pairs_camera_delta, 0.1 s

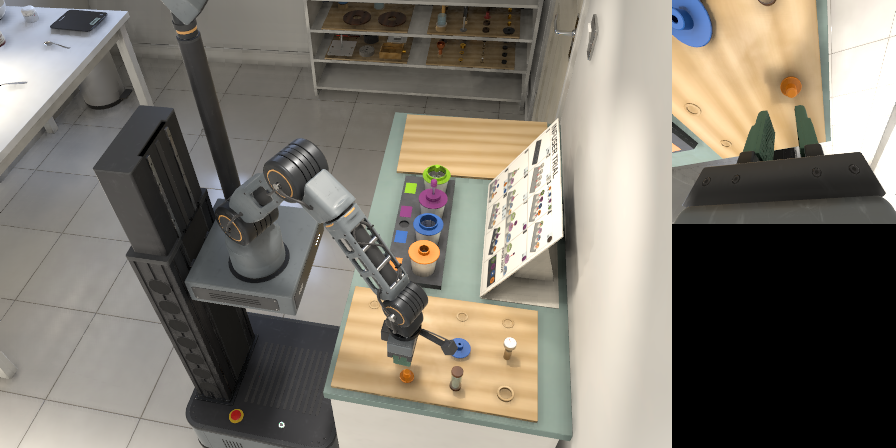R 151 286 1320, 7 68 73, -30 71 -63, 28. Base. Camera 1268, -8 -68 -73

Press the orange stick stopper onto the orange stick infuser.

position x=-1 y=+27 z=+8 rotation rx=-0.5 ry=+0.4 rz=+0.3 | base forward=+0 left=+0 turn_left=+0.0
